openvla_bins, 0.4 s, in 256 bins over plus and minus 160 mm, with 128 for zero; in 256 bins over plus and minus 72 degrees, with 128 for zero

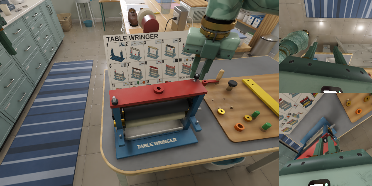R 172 -56 401, -1 70 72, 95 23 -22, 15. L -414 -113 411, -1 71 71, 7 -71 70, 54. Base. Head 7 45. Camera 500, 0 -70 -71

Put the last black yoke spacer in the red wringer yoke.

128 133 134 128 128 128 0 128 128 128 128 128 128 125 128 128 128 128 128
